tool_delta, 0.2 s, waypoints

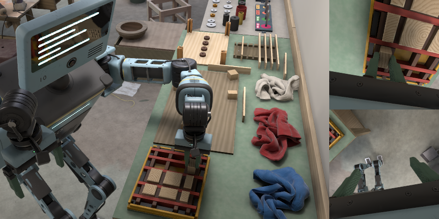R -308 658 566, 0 100 0, -60 0 -80, 110. L 86 854 790, 1 100 -1, -97 1 25, 23. Base. Camera 930, 0 62 78, 100 1 0

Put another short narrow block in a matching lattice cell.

R500500500 L500500515500501500478 B500500500
